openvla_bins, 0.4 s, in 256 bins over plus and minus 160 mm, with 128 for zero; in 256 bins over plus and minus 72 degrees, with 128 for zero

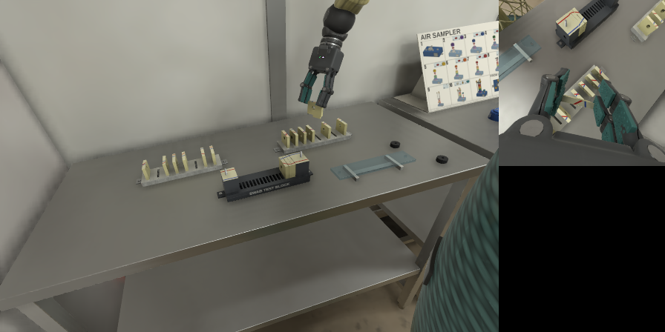R 199 -208 776, -26 93 25, -71 -36 61, 51. Base. Camera 457, -10 -82 -57

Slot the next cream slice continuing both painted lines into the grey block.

116 140 112 121 67 85 93 128 128 128
